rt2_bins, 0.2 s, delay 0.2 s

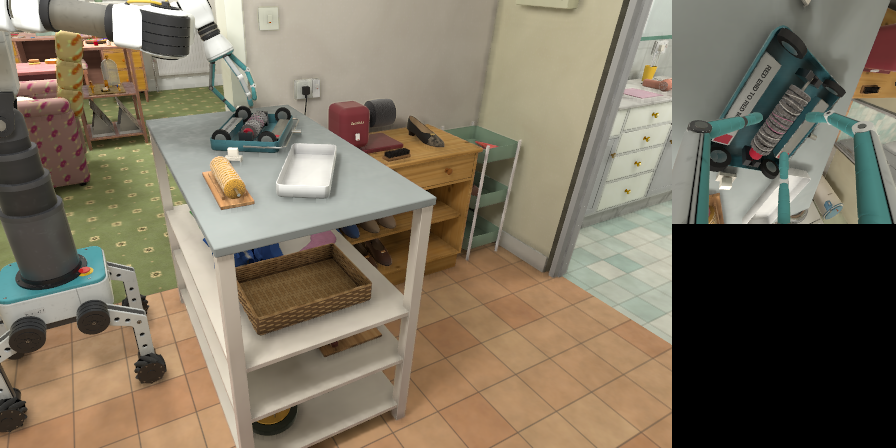R 641 -88 883, 36 -20 -91, 82 -40 41, 75, tips 0 -44 200, 38 22 200, -38 22 199. Base. Camera 220 -1461 1245, 42 77 -49, 88 -47 2

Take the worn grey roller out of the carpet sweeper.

0 128 128 128 128 128 128 145 128 128 128 128 128 128 128 128 128 128 128 128
